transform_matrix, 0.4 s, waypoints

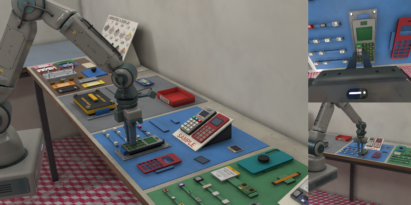R 494 -84 40, 0 0 -100, 30 -95 0, 18. Base. Camera 404 -1283 631, 13 92 -36, 98 -17 -7
matrix: 0.953 0.303 0.000 0.494 0.303 -0.953 -0.001 -0.084 0.000 0.001 -1.000 0.040; gripper: 0.018
base: 0.000 0.000 0.000

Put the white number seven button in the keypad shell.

matrix: 0.953 0.302 0.000 0.490 0.302 -0.953 -0.001 -0.067 0.000 0.001 -1.000 0.096
